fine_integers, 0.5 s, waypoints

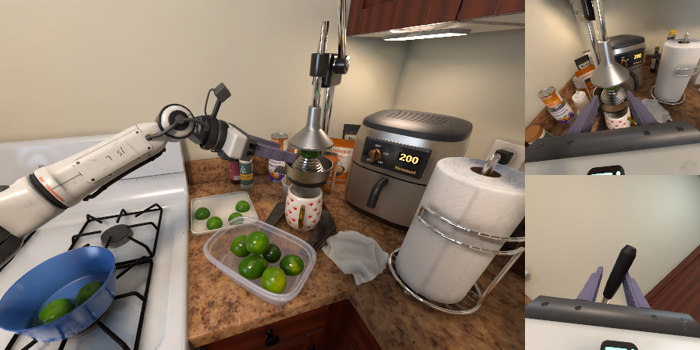R 633 -102 1570, 91 38 18, 19 -75 63, 45. L 661 -54 1171, 41 -82 -39, -89 -45 0, 64. Base. Head 0 29. Camera 161 -2 1378, 88 0 -48, 0 -100 0
63255,-10188,157005,16041,9787,22321,4494,66092,-5429,117129,18922,-11657,12525,6438,0,0,0,-49,4983

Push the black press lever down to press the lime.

57000,-5613,149328,13371,13097,19818,4406,66126,-5345,117108,18935,-11644,12540,6438,-12,-11,-3,-55,4982
